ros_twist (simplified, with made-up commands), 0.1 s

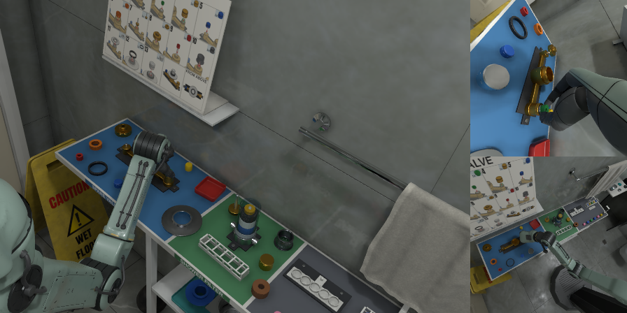R 674 312 65, 47 -17 -86, 33 94 -1, 6, tips 20 37 148, 21 70 150, 8 54 76, -14 52 67. Camera 7 -450 988, 61 47 -64, 68 -72 12

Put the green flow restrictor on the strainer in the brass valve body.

twist: {linear: {x: 0.003, y: 0.001, z: -0.011}, angular: {x: 0.00, y: 0.00, z: 0.00}}
gripper: {position: 0.000}
thumb: {thumb_x: 0.000, thumb_y: 0.000, thumb_z: 0.000}
index: {index_x: 0.000, index_y: 0.000, index_z: 0.000}
middle: {middle_x: 0.000, middle_y: 0.000, middle_z: 0.000}
ring: {ring_x: 0.000, ring_y: 0.000, ring_z: 0.000}
